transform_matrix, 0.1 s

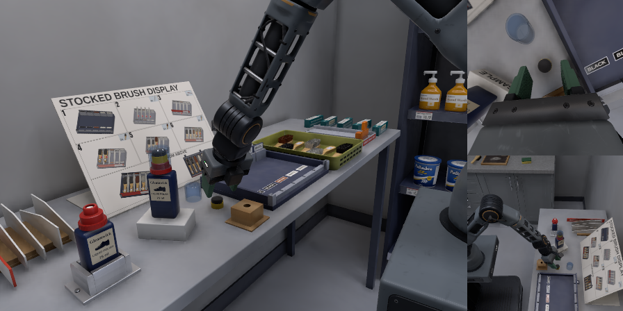R 563 -1 59, 47 -22 -85, -42 -91 0, 52. Base. Camera 127 526 346, 57 -76 -30, -81 -59 -4
matrix: 0.774 -0.424 0.470 0.563 -0.361 -0.906 -0.223 -0.001 0.520 0.003 -0.854 0.059; gripper: 0.052
base: 0.000 0.000 0.000

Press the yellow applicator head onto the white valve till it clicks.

matrix: 0.774 -0.424 0.470 0.575 -0.361 -0.906 -0.222 -0.006 0.520 0.002 -0.854 0.043; gripper: 0.042
